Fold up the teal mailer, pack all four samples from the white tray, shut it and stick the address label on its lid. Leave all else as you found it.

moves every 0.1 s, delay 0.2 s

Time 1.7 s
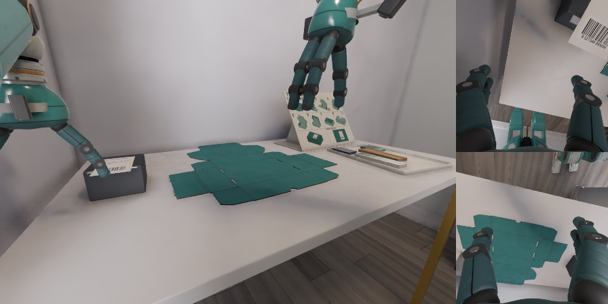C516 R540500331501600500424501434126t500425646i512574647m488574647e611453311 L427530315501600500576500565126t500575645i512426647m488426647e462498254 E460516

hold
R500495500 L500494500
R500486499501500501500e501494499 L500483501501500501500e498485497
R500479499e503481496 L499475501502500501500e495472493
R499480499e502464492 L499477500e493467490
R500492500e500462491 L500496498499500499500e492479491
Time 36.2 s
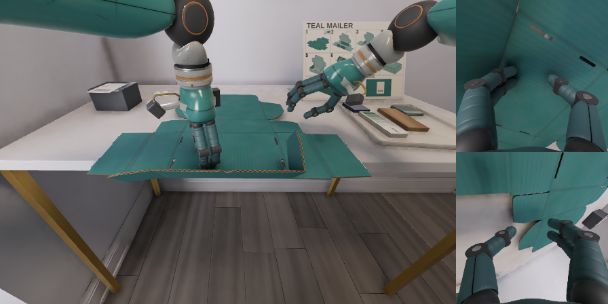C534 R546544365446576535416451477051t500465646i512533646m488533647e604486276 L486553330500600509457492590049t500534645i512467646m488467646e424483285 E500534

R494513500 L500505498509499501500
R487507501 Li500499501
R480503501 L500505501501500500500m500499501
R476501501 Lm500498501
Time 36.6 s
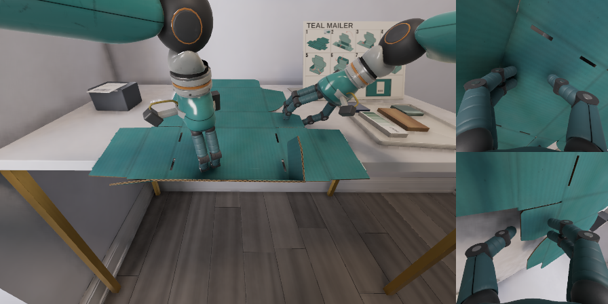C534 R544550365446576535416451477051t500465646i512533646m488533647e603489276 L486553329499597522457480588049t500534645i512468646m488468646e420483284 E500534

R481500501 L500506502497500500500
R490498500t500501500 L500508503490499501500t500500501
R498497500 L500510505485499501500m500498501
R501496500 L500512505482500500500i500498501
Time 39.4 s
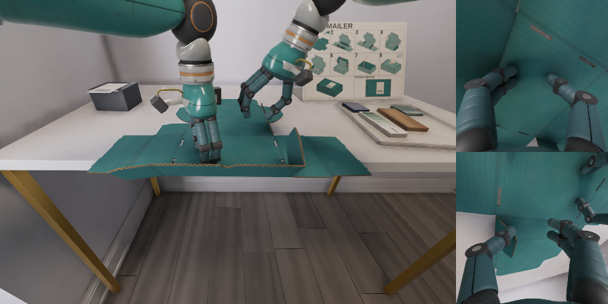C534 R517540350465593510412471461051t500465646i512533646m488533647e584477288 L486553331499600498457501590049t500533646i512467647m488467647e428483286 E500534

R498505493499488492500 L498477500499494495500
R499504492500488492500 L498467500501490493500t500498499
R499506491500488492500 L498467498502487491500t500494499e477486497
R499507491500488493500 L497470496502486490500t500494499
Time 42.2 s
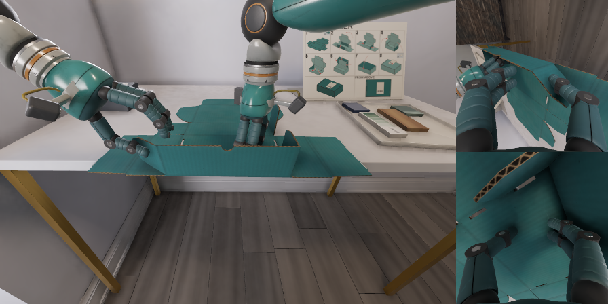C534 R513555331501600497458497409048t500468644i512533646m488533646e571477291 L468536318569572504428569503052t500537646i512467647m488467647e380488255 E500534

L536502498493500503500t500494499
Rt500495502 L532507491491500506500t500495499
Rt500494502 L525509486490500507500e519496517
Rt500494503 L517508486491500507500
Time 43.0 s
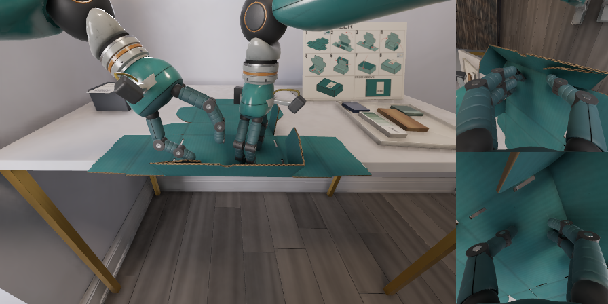C534 R513555331501600497458498409049t500467645i512533646m488533646e571477291 L489538315561578488421560489047t500532645i512467647m488467647e397488272 E500534

hold
Rt500492502 Lt500502501
L500501503t500502500
Lt500502500
Rt500491502 L500501503t500502500
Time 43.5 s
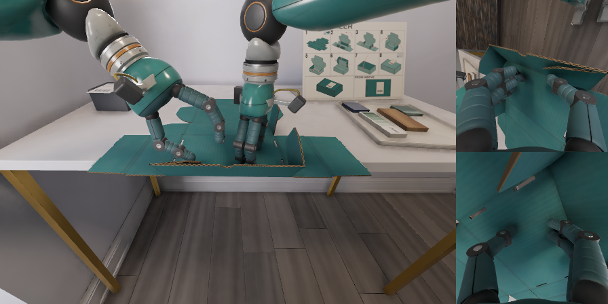C534 R513555331501600497457498410049t500467646i512533646m488533646e571477291 L489538315562578488421560489048t500532646i512467647m488467647e397488272 E500534

Lt500502500
Lt500502500
Rt500491502 L500499502
R500511499 L493489510504501500500
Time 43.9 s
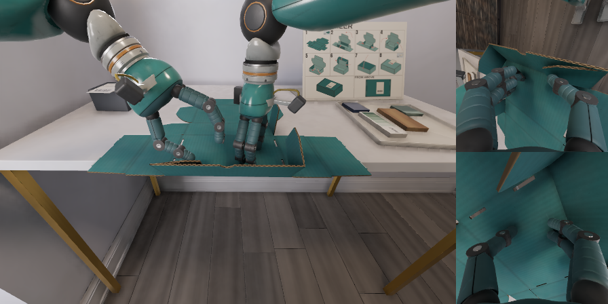C534 R513555331501600497457498410049t500467646i512533646m488533646e571477291 L489538315562578488421560489049t500534646i512467647m488467647e397488272 E500534

R500510499497499501500t500490502 L485475521509501500500
R500510499498499501500 L478471528512501500500
R500509500 L474476531513501500500t500499500
R500509500498500501500 L470487533513500501500
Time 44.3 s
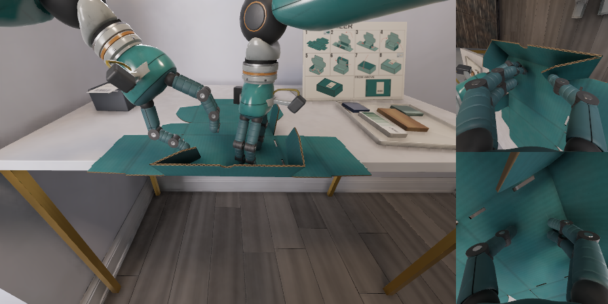C534 R513555331501600497458498409050t500466646i512533646m488533646e571477291 L486532319561579493421561494051t500535645i512467647m488467647e396485272 E500534

R500508500t500491501 L466498533513499502500
R500508500499500501500 L464504533513500502500
R500507501 L465506533513500502500e492498494
R500506501 L468509534512499502500
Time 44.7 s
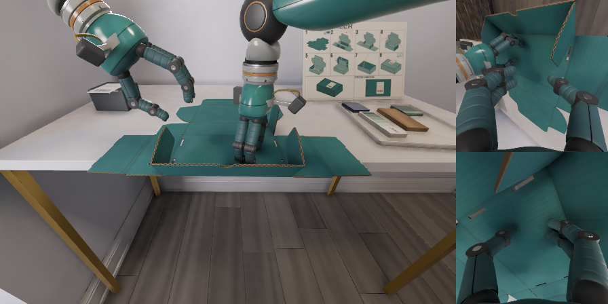C534 R513555330501600498457499409050t500466646i512533646m488533646e572477291 L472526333560580508420560506050t500534646i512467647m488467647e391481269 E500534

R500506501499499501500 L471512536511499503500
R500505501t500493501 L477517538510499503500
R500505501499500500500 L482521539509499502500
R500504501500500500500t500504499i500496499m500496499 L484524539509499502500
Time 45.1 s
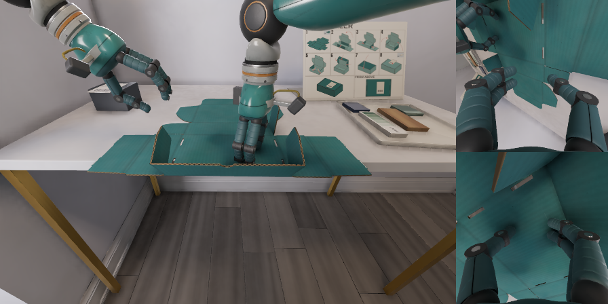C534 R513555330500600499458499409052t500464646i512533646m488533646e572477291 L458529347557579523418555516050t500534646i512467647m488467647e390482268 E500534

Rt500511498i500492499m500492499 L485524538508499503500
R501503500503500501500t500518496i500488498m500488498 L491521526506499502500
R501502499507500501500t500516496 L499517511
R501502498510500500500t500494501i500506501m500506501 L502516501
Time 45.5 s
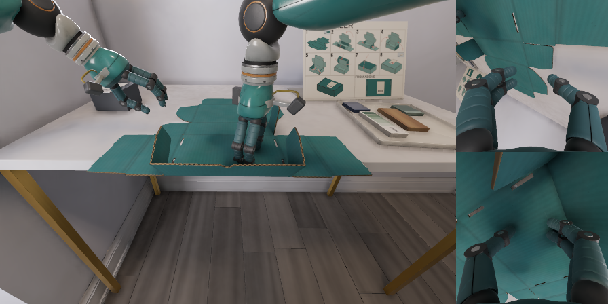C534 R512555330500600500458500409048t500466645i512531646m488531646e572476291 L450538364554577533416549522050t500534646i512467647m488467647e398487272 E500534

R501502498510501500500i500511502 L503515500
R501502498510501500500i500514503 L502516500
R500503497510500500500t500495501i500514503m500507501 L503515500
R500504497507500500500i500514503 L509510499
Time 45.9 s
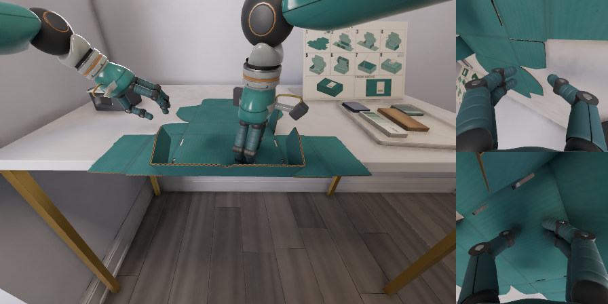C534 R512554330499599513458511410039t500471644i512525645m488527646e576475290 L450545367553577536416548523050t500534646i512467647m488467647e402491273 E500534

Ri500515502m500506501 L517505500e505499504
R500504498500500500500i500514502 L523502500e507497505
Ri500512502m500504501 L523500500
R500506501494500500500 L515498500
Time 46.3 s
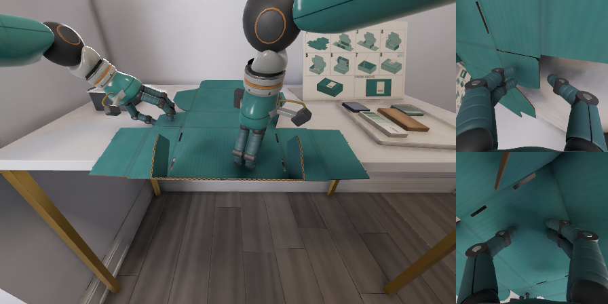C534 R512554330499597522458520412049t500466645i512532646m488533646e579475290 L454549367553577536415548523050t500534646i512467647m488467647e404492274 E500534

R500508502486500500500i500508501 L505497499
R500510502482500500500i500506501 L500496499
R500512502482500500500i500505501m500500501 L499495500
R500511500487500500500i500504501 L508490501497500500500
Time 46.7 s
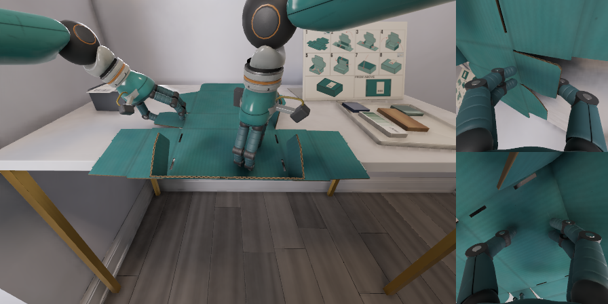C534 R512554330499599513458511410053t500466645i512537647m488535647e576475290 L460548367553577536415548523050t500534646i512467647m488467647e406492275 E500534

Ri500503501m500499500 L520484501494500499500
Ri500496499 L528482502492500499500
R500511497i500493499m500498499 L531485502491500501500
Rt500500502i500493499 L533492503492500503500
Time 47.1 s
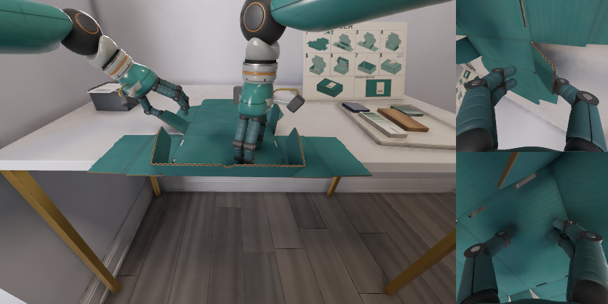C534 R513555331500600496458497409055t500466645i512540648m488535647e570477291 L464543367554578533416550520050t500535646i512467647m488467647e408489277 E500534

Rm500497500 L534502503492499504500t500498500
L531510503494499504500
Rm500499500 L526516502496499504500
L519520501498499504500
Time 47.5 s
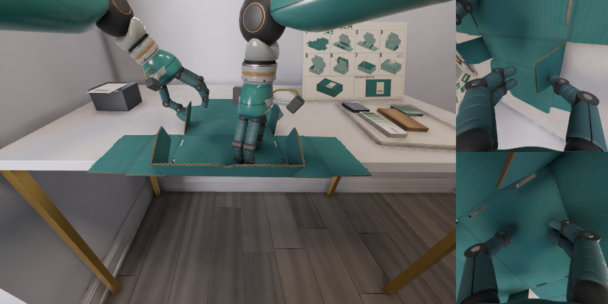C534 R513555331501600497458498409051t500466645i512534647m488534647e570477291 L478540367551583522414549514051t500535646i512467647m488467647e422485284 E500534

L515521500500499504500t500498500
L508515500501499502500
L503508500
hold
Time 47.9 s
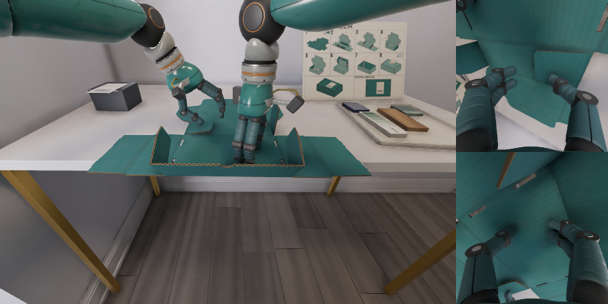C534 R513555331501600498458498409050t500466645i512533647m488533647e570477291 L487547367546586520411545511048t500533645i512467647m488467647e434486286 E500534

Lt500502501
R500510498t500497502i500502500m500503500 Lt500503501
R500502498496500501500t500487502i500511500m500513500 Lt500504501
R500492498t500476501i500519500m500521500
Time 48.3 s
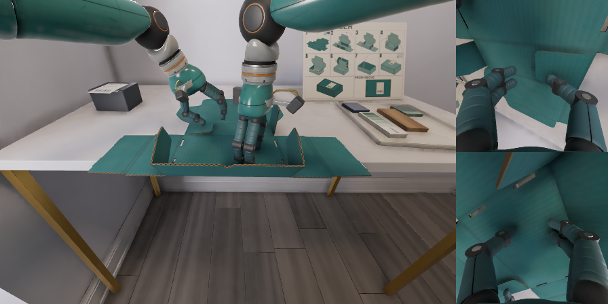C534 R513555331501600498458498409050t500466645i512533647m488533647e570477291 L487548368545587521410543511046t500531645i512467647m488467647e435486286 E500534

R500488502498506501500t500466498i500525500m500525500e502490501 Lt500505502
R499488506501514501500i500521500m500520500 Lt500506502
R499494506502518500500t500489498i500513499 L502506499t500507502
R498498506503518500500t500501500
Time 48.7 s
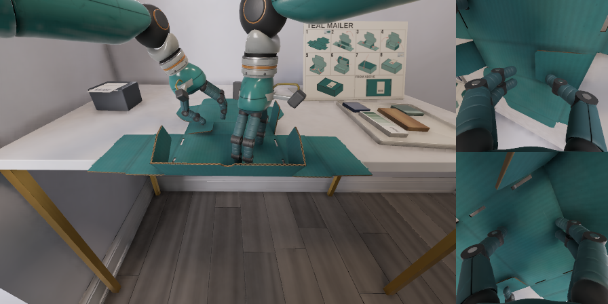C534 R512552331500600496454496411090t500444647i512550647m488551647e571475291 L487548367544587521410543510046t500531644i512467647m488467647e434486286 E500534

R498499506503518500500 Lt500507502
R498500506503518500500
R498500506503518500500t500501500
R498500506503518500500 Lt500507501
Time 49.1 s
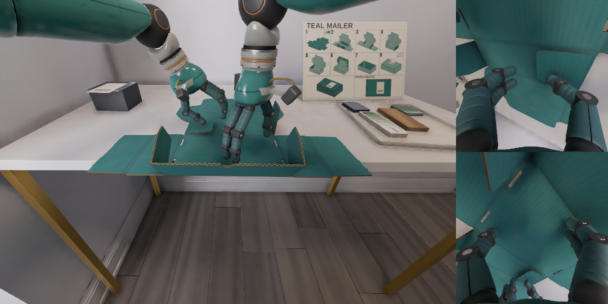C534 R511550333499600500432500427111t500435645i512563647m488563647e571474292 L488547367545587521410543510048t500533645i512467647m488467647e434486286 E500534

R498500507503518500500
R497500506503518500500
R497500506503518500500
R498500506503518500500
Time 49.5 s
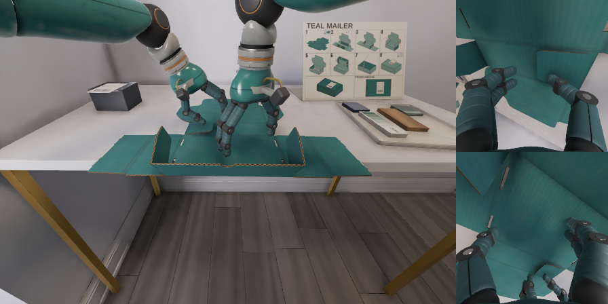C534 R510549336500600505415503448110t500436646i512563646m488563647e570474292 L488547367545587521411543510049t500533645i512467647m488467647e434486286 E500534

R498500506503518500500e495496501
R498500507503518500500 Lt500507502
R498500507504518500500
R499501505504518500500
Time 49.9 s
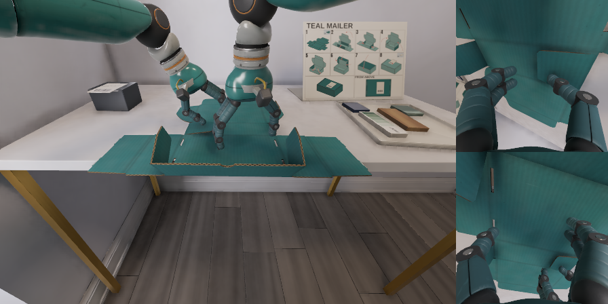C534 R509549338502599510404505474110t500436646i512563646m488563647e568473292 L488547367545587521411544510049t500533645i512467647m488467647e434486286 E500534

R501503504504518501500
R503505504505517501500 Lt500508501
R503505505505517500500
R503505504505518500500
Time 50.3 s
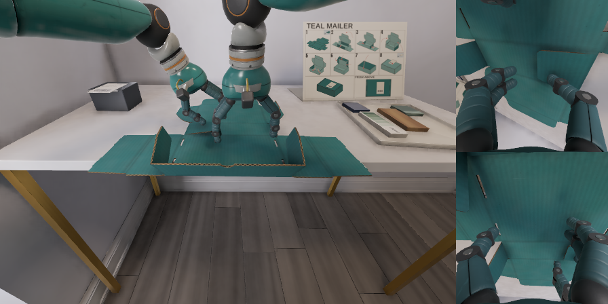C534 R509549340505599515400505501110t500436646i512563646m488563647e566473292 L488547367545587521411543510049t500533646i512467647m488467647e435486286 E500534

R503505504505518501500
R504505504505517501500
R503506504504517501500 Lt500508501
R503510504504515501500
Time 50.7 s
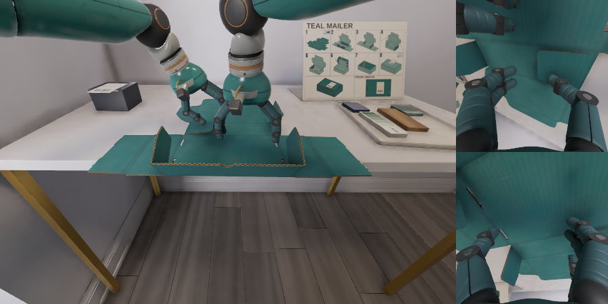C534 R510550342509597521404503528110t500436646i512563646m488563647e566474292 L488547367545587521411543510049t500534645i512467647m488467647e435486286 E500534

R502516503503510500500
R501521501e494508499
R500516501
Ri500501501
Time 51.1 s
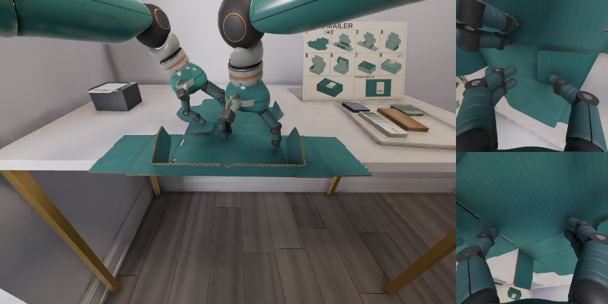C534 R512554343513596524412499548110t500436646i512563646m488563647e565477291 L488547367545587521411544510049t500534645i512467647m488467647e435486286 E500534

R502515500
hold
L499508500499500500500t500503502i500503500m500503500
Rt500501501 L496505500499499503500t500497501i500505500m500506500
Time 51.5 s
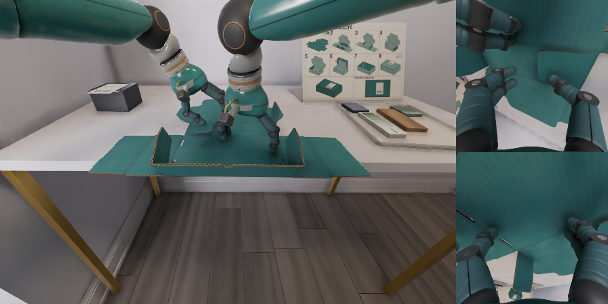C534 R511555344511596526412497548110t500435645i512562646m488563647e565477292 L488548368545587522411544511050t500534645i512467647m488467647e435486286 E500534

Ri500502502 L493500501498498506500t500496501i500505500
Rt500502501 L491494502498498507500t500495500i500505500m500506500
Ri500503502 L491489503500498508500t500494500i500505500m500506500
L490490503500498508500t500494500i500505500m500506500
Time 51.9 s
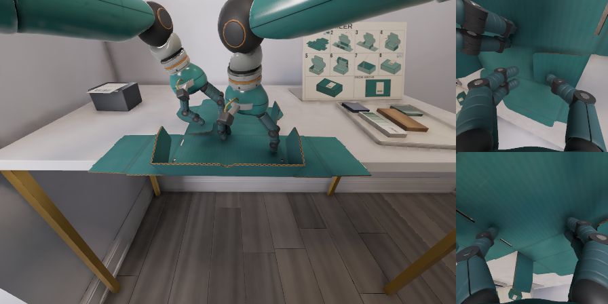C534 R511555344511596525412497548110t500435645i512561646m488563647e565477292 L486548367539590521408538509041t500530646i512472647m488472647e435485287 E500534

Rt500502501i500504501 L489493504499498507500t500494500i500505500m500506500
Ri500504500 L489494505498498507500t500494500i500505500m500506500
L489497505498499506500t500494500i500505500m500506500
Rt500502501 L489499505498499505500t500494500i500505500m500506500
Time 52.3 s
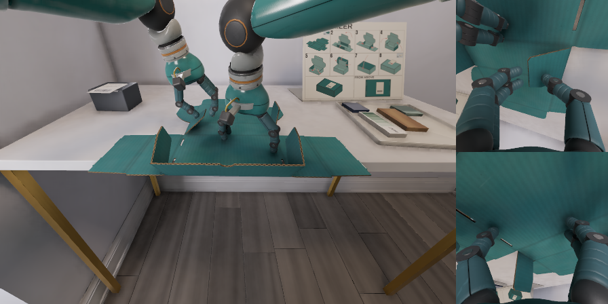C534 R511555344510596526412497548110t500435645i512562648m488563647e565477292 L481543368527594521404527506028t500523646i512477647m488479647e434481288 E500534

Ri500505499 L489500505498499505500t500494500i500505500m500506500
L489500505498499505500t500494500i500505500m500506500
L489500506498499504500t500494500i500505500m500506500
Ri500505499 L490501506498499504500t500494500i500505500m500506500
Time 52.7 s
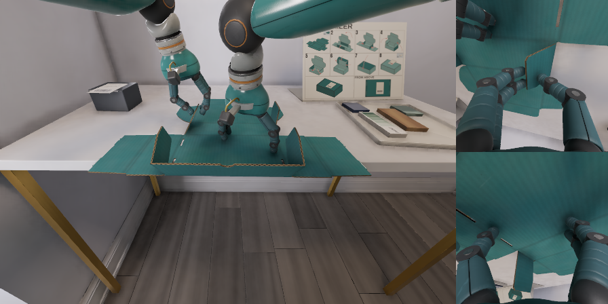C534 R511555344511596525412497548110t500436646i512562647m488563647e565477292 L476542369520596519402519504014t500516646i512483647m488486647e438478289 E500534

Rt500502500 L490501505498499504500t500494500i500505500m500506500
Ri500506499 L489501506498499505500t500494500i500505500m500506500
L489501505498499505500t500500499i500505500m500502499e533494498
L494501503i500505500e522496498
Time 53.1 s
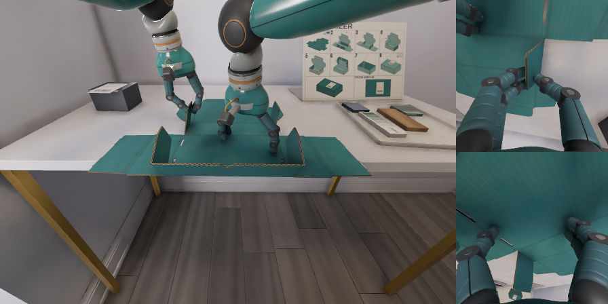C534 R511555344511596525412498548110t500436646i512562646m488563647e565477292 L471542370514598516401513502002t500509646i512488647m488491648e444476289 E500534

Rt500502501 L496502502t500499499i500503500m500504498
Ri500505500 Lt500491497i500503498m500507498
Lt500484494i500507496m500511496
L501500505502500500500t500480491i500512494m500515494e480501502
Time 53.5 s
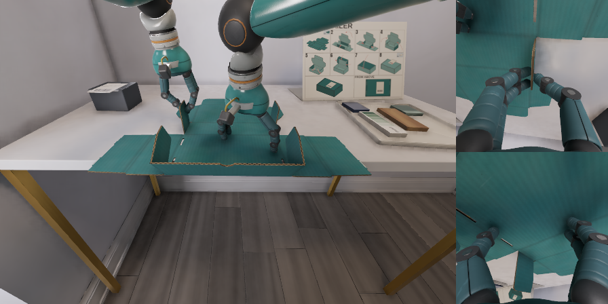C534 R511555344511596525412498548110t500436645i512563646m488563647e565477292 L469542370510598515401510501001t500510646i512492647m488493647e454474289 E500534

Ri500506500 L501499504504500500500m500515493e456501503
L499498497504500500500t500483491i500513494m500516492
L499498493504500500500
L499499494504500499500
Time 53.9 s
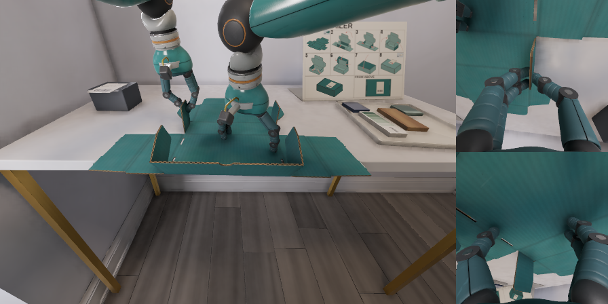C534 R511555344512596525413498549110t500436645i512563646m488563647e565477292 L469541371510598519400509502000t500507645i512492646m488492648e445475289 E500534

L499500495504500499500
L500500495503500500500
L500500495503500500500
Rt500501501 L500499491506500499500
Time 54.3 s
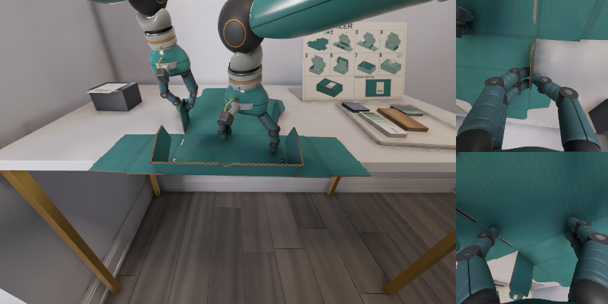C534 R511555344511596525413497549110t500436645i512563647m488563647e565477292 L469540369510596526400509502000t500507645i512492646m488493647e429474288 E500534

L499497484510500499500
L499497478513500500500
L500497475516500500500
Ri500501501 L502499472516500499500
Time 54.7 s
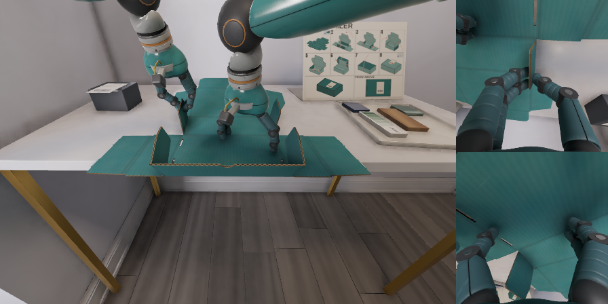C534 R511555344512596525412498548112t500435646i512566646m488563647e565477292 L469538364509592538400509503000t500507646i512492647m488493647e418473286 E500534

Rt500504501i500498501 L502504471512501499500
Rt500509501i500491502m500496500 L502508470505501499500
Rt500515502i500485503m500491501 L501515471494500499500i500514493m500514494
Rt500522502i500479504m500486502 L501520475485499500500
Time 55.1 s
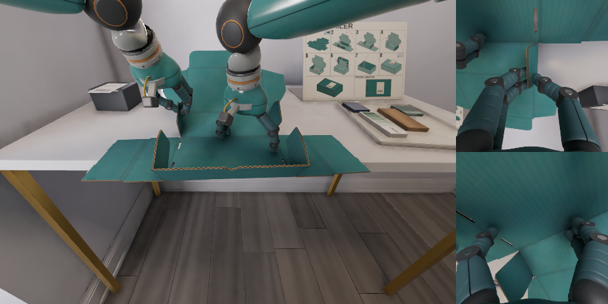C534 R511555344512596525412499548115t500435645i512570645m488563647e564477292 L469537354510581558400508506000t500507645i512492647m488493647e404473279 E500534

Ri500480504 L502522483482495500500
Rt500518502i500482503m500493501 L504521491482491499500t500486493i500517491
Rt500512502i500484503m500501500 L506519498484488499500
Rt500508502i500486503m500505499 L507517502486486499500t500488495i500520490m500516493e524504511
